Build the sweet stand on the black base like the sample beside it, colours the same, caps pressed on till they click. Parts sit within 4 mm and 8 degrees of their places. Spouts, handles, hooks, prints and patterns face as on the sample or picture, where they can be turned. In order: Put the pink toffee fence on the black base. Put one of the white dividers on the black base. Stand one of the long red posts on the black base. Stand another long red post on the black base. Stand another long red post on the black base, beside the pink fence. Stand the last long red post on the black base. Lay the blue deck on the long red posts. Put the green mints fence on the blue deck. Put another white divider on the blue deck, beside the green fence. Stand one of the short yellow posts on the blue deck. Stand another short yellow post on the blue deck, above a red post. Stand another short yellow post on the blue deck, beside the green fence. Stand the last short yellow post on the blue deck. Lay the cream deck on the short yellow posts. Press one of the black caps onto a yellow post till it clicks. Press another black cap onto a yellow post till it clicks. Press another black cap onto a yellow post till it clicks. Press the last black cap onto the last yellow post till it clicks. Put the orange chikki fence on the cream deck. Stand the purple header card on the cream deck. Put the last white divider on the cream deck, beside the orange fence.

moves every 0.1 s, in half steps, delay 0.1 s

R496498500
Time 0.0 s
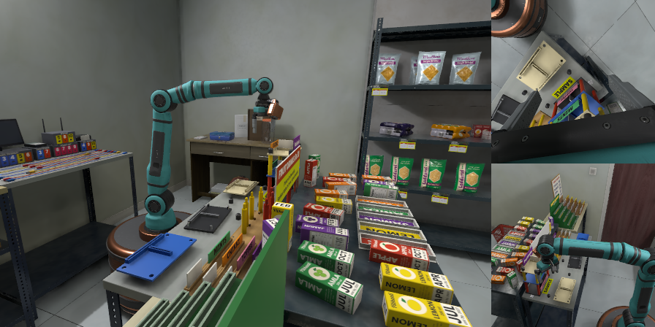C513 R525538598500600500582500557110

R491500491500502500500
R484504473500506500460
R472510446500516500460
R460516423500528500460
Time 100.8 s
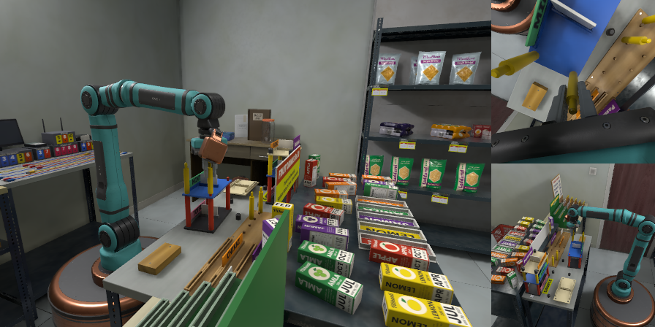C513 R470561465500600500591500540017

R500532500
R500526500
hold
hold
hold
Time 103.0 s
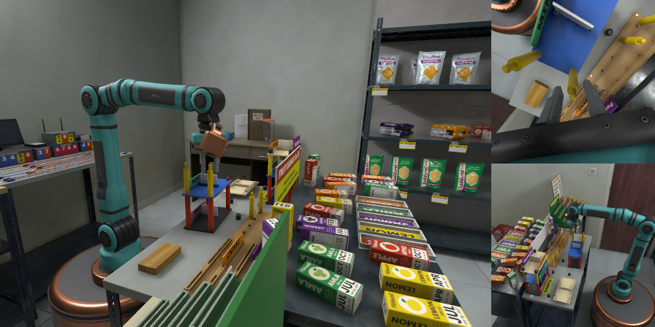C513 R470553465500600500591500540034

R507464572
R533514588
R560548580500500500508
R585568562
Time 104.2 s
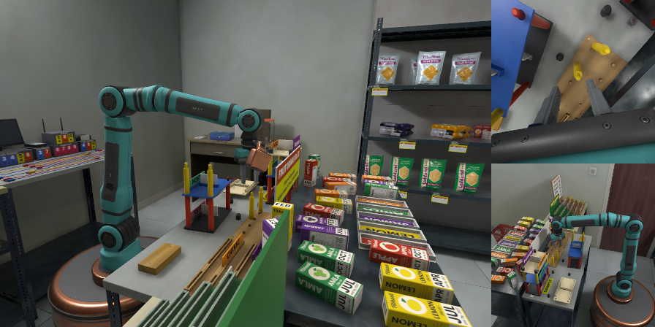C513 R505574488499600500591501541042

hold
hold
hold
R496520500
R496544500
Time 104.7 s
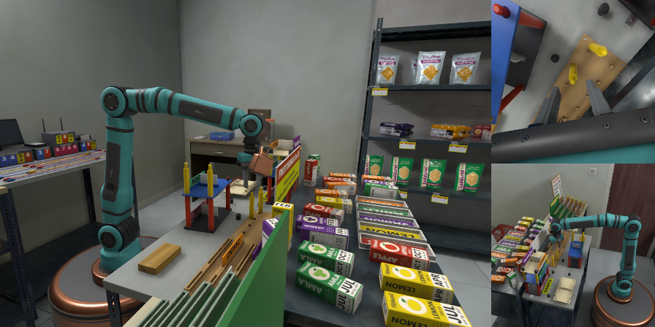C513 R506577488500600500591500540042

R498572500
R498582500
R498576502
R496558502
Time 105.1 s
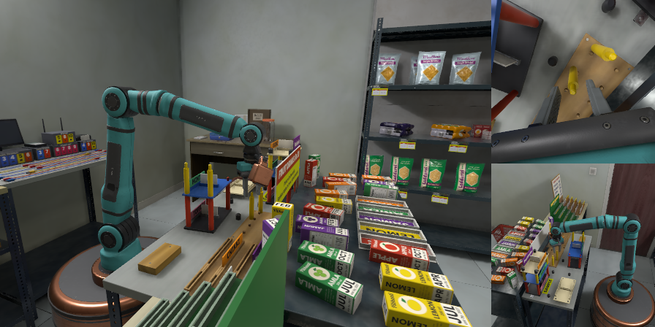C513 R506587488500600500591500540042

R498532500
hold
R498500500
R496496500500500500460
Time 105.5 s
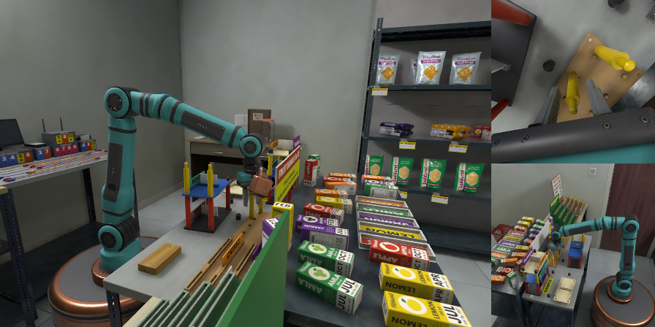C513 R506595488500600500591500540042

R496496500500500500460
R498496500500500500466
hold
hold
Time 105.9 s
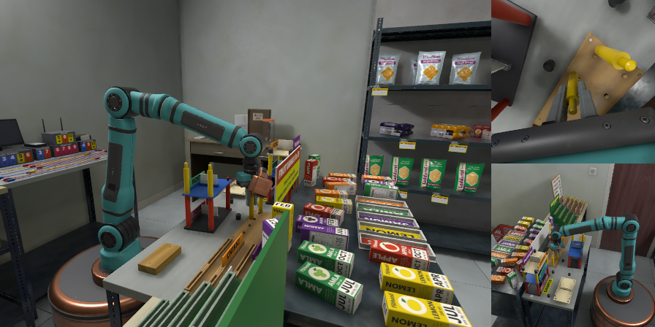C513 R506595488500600500591500540017

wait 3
R498478500
R498456500
R496428500
R494408502
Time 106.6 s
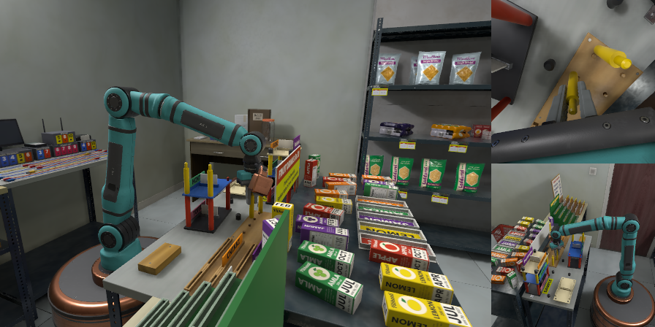C513 R506592488500600500591500540017

R486390507
R477380514
R458382523
R440390535
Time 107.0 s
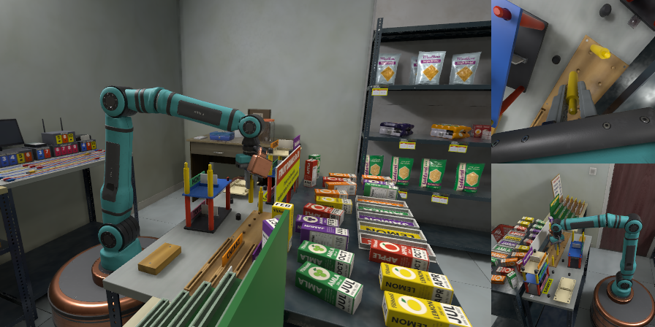C513 R505575489500600500591500540017

R421408544
R408424553
R398442558
R392452560
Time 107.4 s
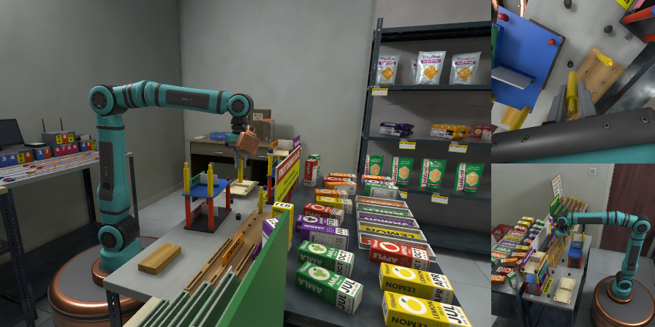C513 R493559496500600500591500540017

R390462562
R390468562
R394486560
R402504555
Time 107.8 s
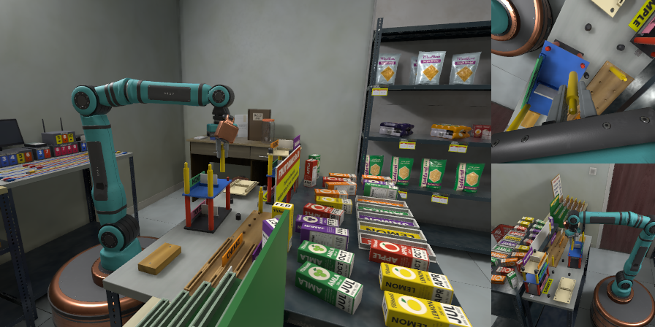C513 R475551507500600500592500540017

R429522539
R458532523
R483526509
R492514505
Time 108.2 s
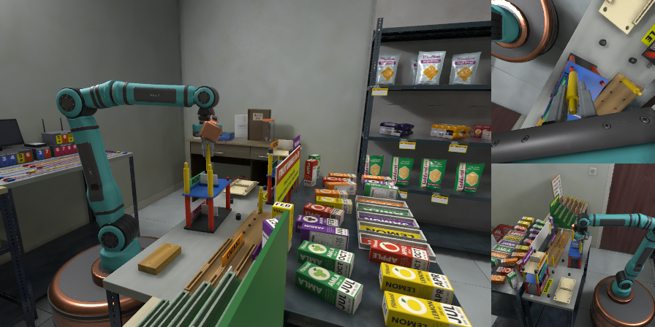C513 R461554515500600500591500540017

hold
hold
hold
R498504502
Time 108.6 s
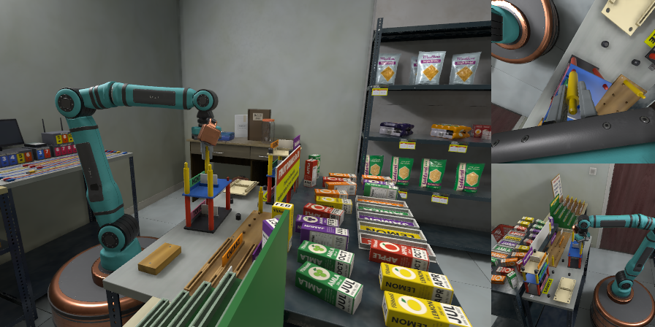C513 R461556515500600500591500540017

R498512502
R498518502
R498520500
R498524500
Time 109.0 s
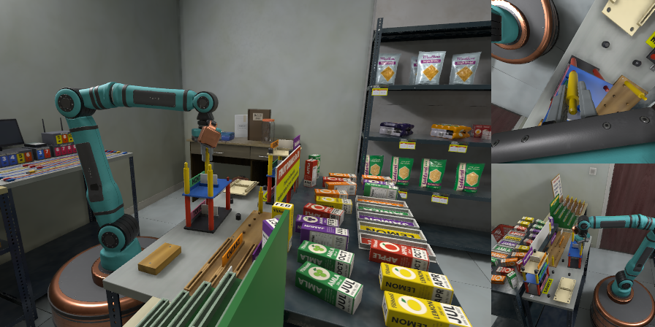C513 R461558515500600500591500540017

R498528500
R500530502
R500534502
R500528502
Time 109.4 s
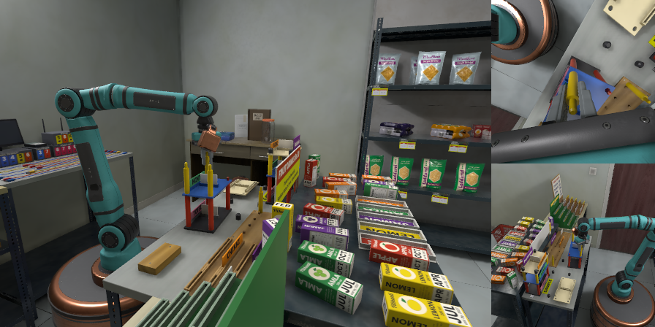C513 R461563515500600500591500540017

hold
hold
hold
hold
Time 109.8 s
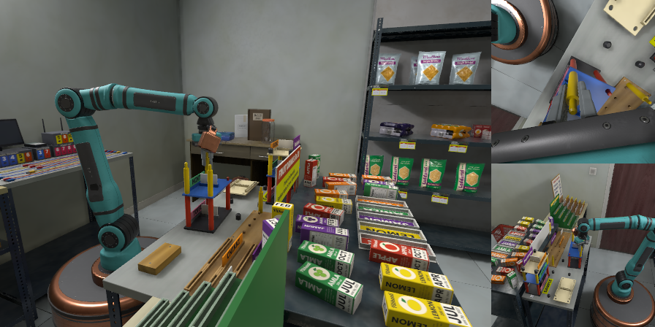C513 R461563515500600500591500540017

hold
hold
hold
hold
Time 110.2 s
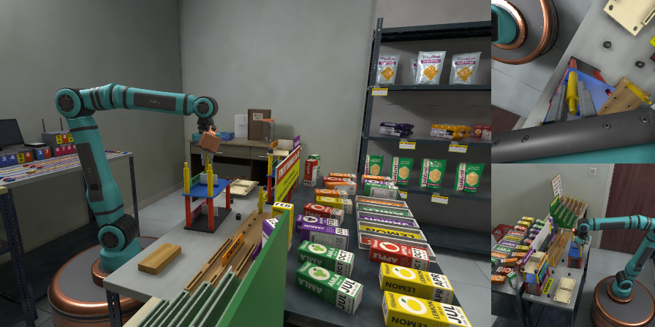C513 R461563515500600500591500540017

hold
hold
hold
hold
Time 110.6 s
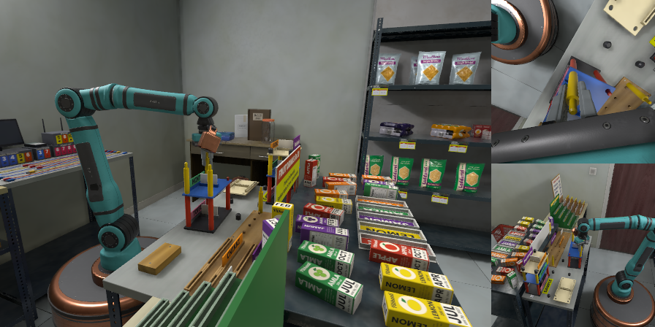C513 R461563515500600500591500540017

hold
hold
hold
hold
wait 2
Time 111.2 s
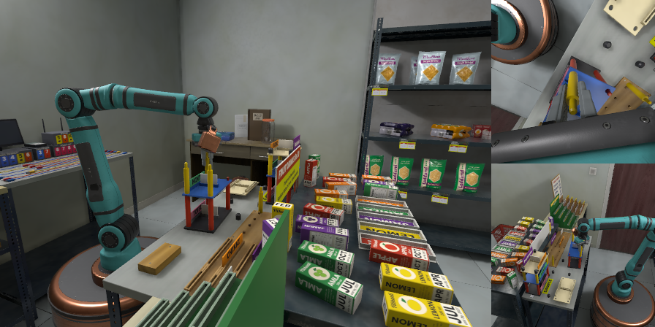C513 R461563515500600500591500540017

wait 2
R498510500
R498500500500500500517
R498496500
hold
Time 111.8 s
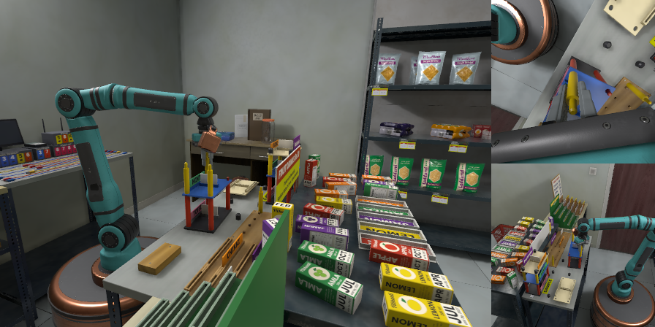C513 R461563515500600500591500540021

hold
hold
hold
R498478500
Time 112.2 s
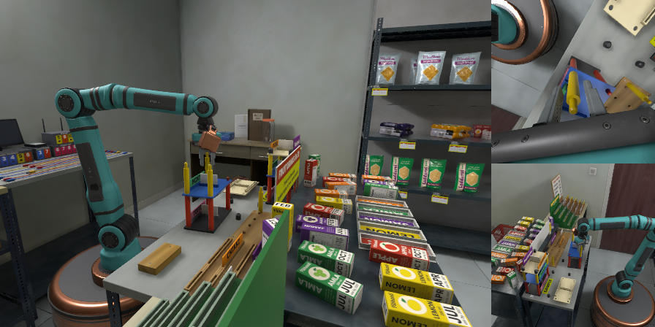C513 R461562515500600500591500540034

R498454500
R498422502
R504404502
R532414496
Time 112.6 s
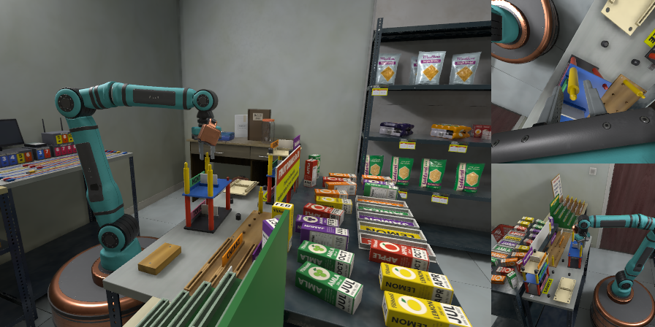C513 R461554515500600500591500540034

R563440487
R593486481
R607524478500500500508
R609552478
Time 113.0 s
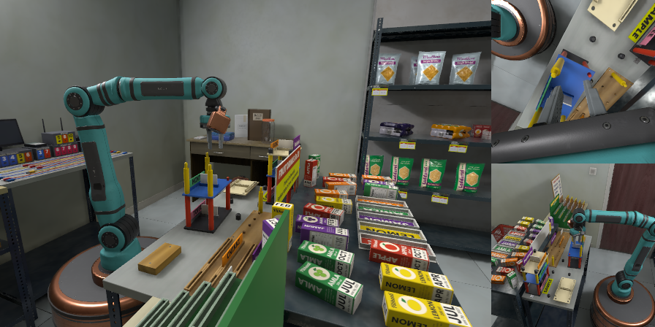C513 R472545513500600500591500540034

R607562478
R605564478
R605564478
R605566478
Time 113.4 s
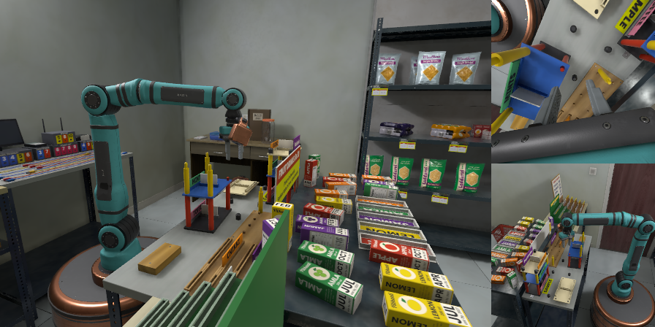C513 R491556509500600500591500540042

R603566478
R595568481
R585568484
R561560487
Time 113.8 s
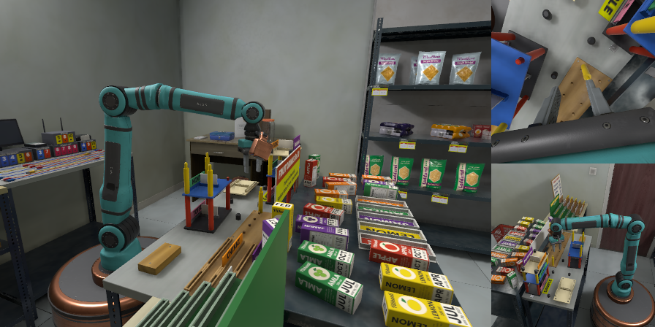C513 R509568505500600500591500541042

R537548491
R516528497
hold
hold
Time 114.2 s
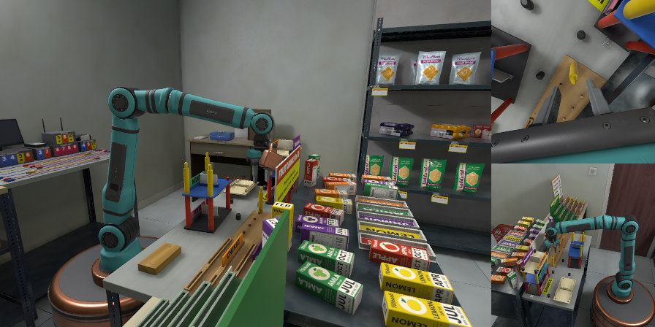C513 R516577503500600500591500540042

hold
R498518500
R498542500
R498570500
R496584500
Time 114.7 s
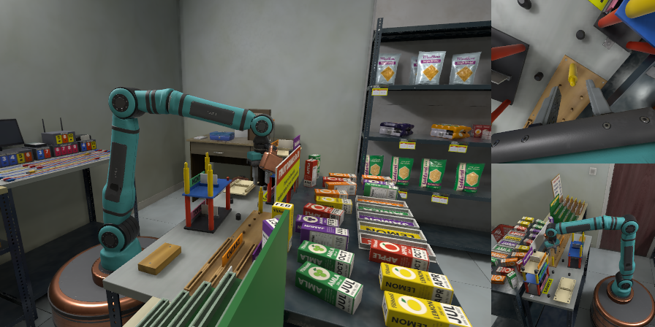C513 R516580503500600500591500540042

R496576500
R496558500
R498532500
hold
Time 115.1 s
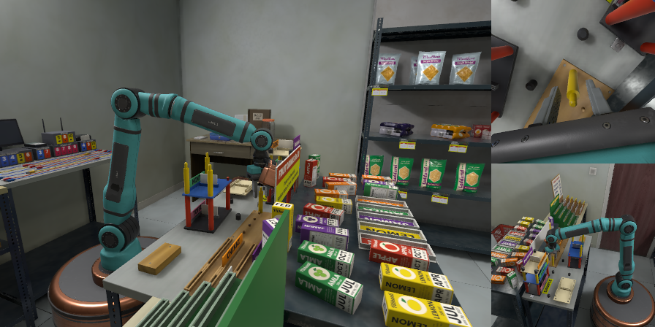C513 R516593503500600500591500540042

hold
R496498502500500500460
R496496502500500500460
R498496502500500500471
